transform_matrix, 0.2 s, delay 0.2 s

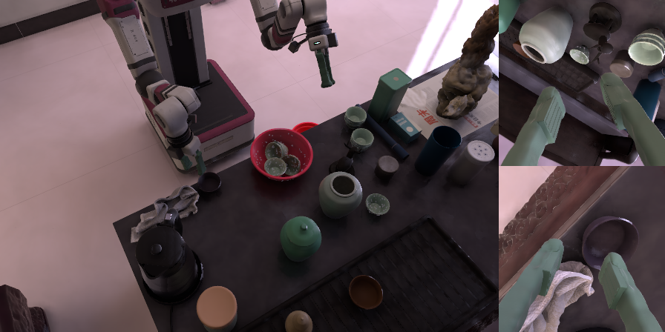R 509 -209 84, 18 11 -98, 84 50 21, 35. L 543 208 246, 70 -13 -70, -46 67 -59, 35. Camera 1111 -378 1021, -47 28 -84, 50 86 0
right matrix: -0.515 0.838 0.182 0.509 0.857 0.503 0.110 -0.209 0.000 0.213 -0.977 0.084; gripper: 0.035
left matrix: -0.542 -0.458 0.705 0.543 -0.733 0.667 -0.131 0.208 -0.410 -0.588 -0.697 0.246; gripper: 0.035

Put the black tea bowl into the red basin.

right matrix: -0.515 0.838 0.182 0.511 0.857 0.503 0.110 -0.208 0.001 0.213 -0.977 0.078
left matrix: -0.543 -0.458 0.704 0.543 -0.733 0.667 -0.131 0.208 -0.410 -0.587 -0.698 0.245
